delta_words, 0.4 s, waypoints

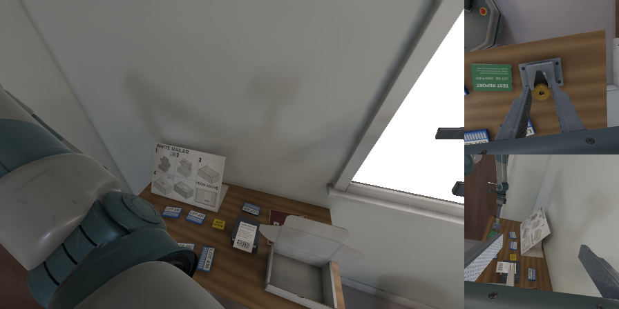R 386 181 220, -79 33 52, 49 -19 85, 128. L -450 655 378, 0 100 0, -95 0 32, 35. Base. Camera 782, 0 62 78, 100 0 0

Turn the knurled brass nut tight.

R away 1 L right 0 ccw 35 B500500500
